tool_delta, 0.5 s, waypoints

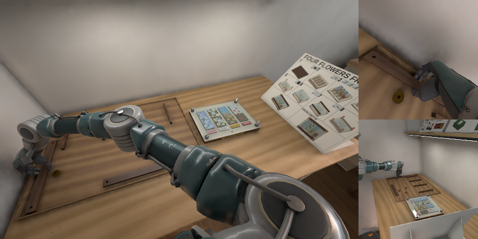R -537 539 244, 1 100 0, -95 1 -32, 24, tips 15 27 124, 24 66 125, 6 66 125, -10 40 64, -21 39 58. Base. Head -38 46. Camera 558, 0 72 69, 100 0 0

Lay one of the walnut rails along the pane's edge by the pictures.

R500500486500500500484t501512497i499494498m500494498r500500495l500501496 B500500500
